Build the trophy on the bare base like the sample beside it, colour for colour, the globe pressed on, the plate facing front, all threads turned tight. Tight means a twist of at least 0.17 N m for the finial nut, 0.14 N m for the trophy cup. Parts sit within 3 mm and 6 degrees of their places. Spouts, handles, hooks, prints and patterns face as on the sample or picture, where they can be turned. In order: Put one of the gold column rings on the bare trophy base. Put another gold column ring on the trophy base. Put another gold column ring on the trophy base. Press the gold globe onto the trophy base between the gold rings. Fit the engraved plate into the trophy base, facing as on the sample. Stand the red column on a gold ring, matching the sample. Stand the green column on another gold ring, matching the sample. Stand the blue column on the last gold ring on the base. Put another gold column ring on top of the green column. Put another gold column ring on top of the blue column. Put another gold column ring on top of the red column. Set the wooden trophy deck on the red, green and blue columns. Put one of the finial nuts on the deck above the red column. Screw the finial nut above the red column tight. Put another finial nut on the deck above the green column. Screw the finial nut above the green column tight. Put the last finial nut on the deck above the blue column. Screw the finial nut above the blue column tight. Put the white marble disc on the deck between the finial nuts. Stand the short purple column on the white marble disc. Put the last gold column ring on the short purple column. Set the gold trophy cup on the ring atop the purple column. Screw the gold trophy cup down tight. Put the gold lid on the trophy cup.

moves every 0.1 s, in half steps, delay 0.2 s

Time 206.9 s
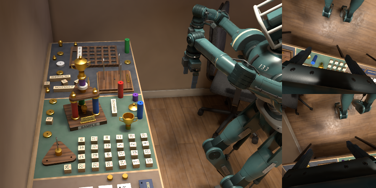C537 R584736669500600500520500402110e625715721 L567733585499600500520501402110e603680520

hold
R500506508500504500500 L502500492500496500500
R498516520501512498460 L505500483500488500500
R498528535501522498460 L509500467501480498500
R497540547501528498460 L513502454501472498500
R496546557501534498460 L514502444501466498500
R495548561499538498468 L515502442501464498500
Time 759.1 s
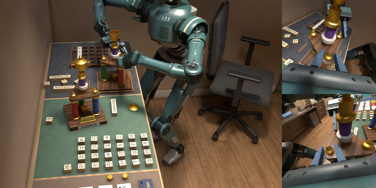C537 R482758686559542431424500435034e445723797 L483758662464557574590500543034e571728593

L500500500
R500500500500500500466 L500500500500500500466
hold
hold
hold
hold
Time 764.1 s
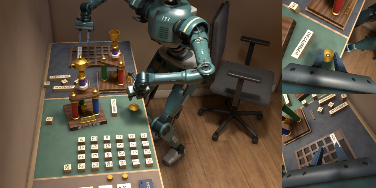C537 R418770734492587451401501517039e466714821 L503786616481587546592500539032e587727592

R496500505502502501500
hold
hold
L501514498
L503528497
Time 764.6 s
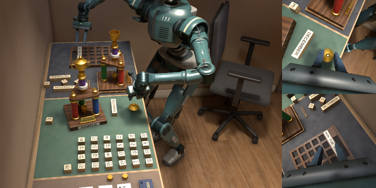C537 R417770736491588453402500519039e466714821 L503786616480587546592500539032e587727592

L502538499
L500538500
L500532500
L501522498
L501512498
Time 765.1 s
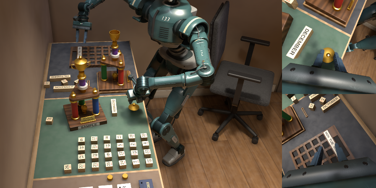C537 R417770736491588453402500519039e466714821 L503794615481587546592500539032e587730592

hold
hold
L500500500500500500469
hold
hold
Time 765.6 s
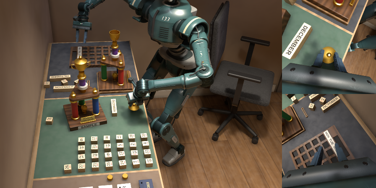C537 R417770736491588453402500519039e466714821 L503796615480587546592500539031e586731593

hold
hold
hold
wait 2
L500478500
L499456502
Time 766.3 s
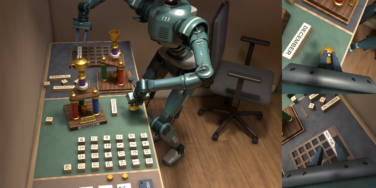C537 R417770736491588453402500519039e466714821 L503796615480587546592500539014e586731593

L498438508500502500500
L496428515500504500500
L492418529500506500500
L488410542500508500500e485466496
L487408552500510500500e474466497
